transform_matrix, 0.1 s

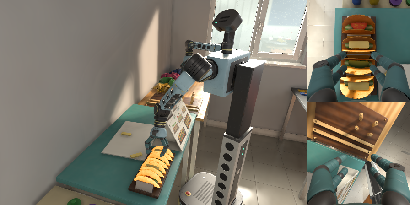R 454 -199 1147, 0 0 -100, -67 -74 0, 53, tips 19 -35 131, 19 35 131, -19 35 131, -19 -35 131. L 89 575 949, -17 37 -91, 91 41 0, 55, tips 19 36 131, 19 -36 131, -19 -36 131, -19 36 131. Base. Camera -494 1212 1629, 62 -66 -42, -72 -69 1
right matrix: 0.743 -0.670 -0.001 0.454 -0.670 -0.743 0.004 -0.199 -0.003 -0.003 -1.000 1.147; gripper: 0.053; thumb: 0.019 -0.035 0.131; index: 0.019 0.035 0.131; middle: -0.019 0.035 0.131; ring: -0.019 -0.035 0.131
left matrix: -0.373 0.912 -0.170 0.089 0.834 0.410 0.370 0.575 0.408 -0.004 -0.913 0.949; gripper: 0.055; thumb: 0.019 0.036 0.131; index: 0.019 -0.036 0.131; middle: -0.019 -0.036 0.131; ring: -0.019 0.036 0.131
base: 0.000 0.000 0.000

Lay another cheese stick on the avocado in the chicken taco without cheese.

right matrix: 0.743 -0.670 -0.001 0.454 -0.670 -0.743 0.004 -0.199 -0.003 -0.002 -1.000 1.147; gripper: 0.054
left matrix: -0.430 0.881 -0.197 0.102 0.806 0.472 0.357 0.578 0.407 -0.005 -0.913 0.949; gripper: 0.075; thumb: 0.019 0.048 0.131; index: 0.019 -0.048 0.131; middle: -0.019 -0.048 0.131; ring: -0.019 0.048 0.131
